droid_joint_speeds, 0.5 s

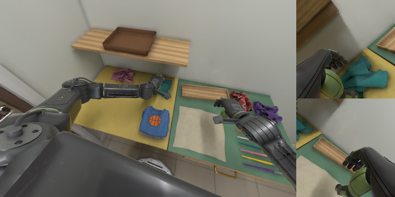R joints 20 52 -35 129 19 -66 47, 460 -204 190, 26 4 -96, 95 16 26, 48, tips 15 15 124, 21 78 126, 4 78 125, -13 79 122, -28 81 110. L joints 54 37 -84 96 -3 -55 84, 583 122 114, 40 -3 -92, -91 9 -40, 72, tips 15 -3 124, 21 -90 126, 4 -90 125, -13 -90 122, -27 -92 108. Torso joints 459. Base. Head 20 55. Camera 91 24 677, 54 20 -82, 34 -94 0

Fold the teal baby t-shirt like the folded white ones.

[0.00, 0.00, 0.00, 0.00, 0.00, 0.00, 0.00, 0.50, 0.000, 0.000, 0.000, 0.000, 0.000, 0.000, 0.000, 0.000, 0.000, 0.000, 0.000, 0.000, 0.000, 0.000, 0.000, 0.17, -0.36, -0.06, -0.70, 0.47, 0.29, -0.28, 0.25, 0.000, 0.000, 0.000, 0.000, 0.000, 0.000, 0.000, 0.000, 0.000, 0.000, 0.000, 0.000, 0.000, 0.000, 0.000, 0.000, 0.000, 0.000, 0.000, 0.00, 0.00]
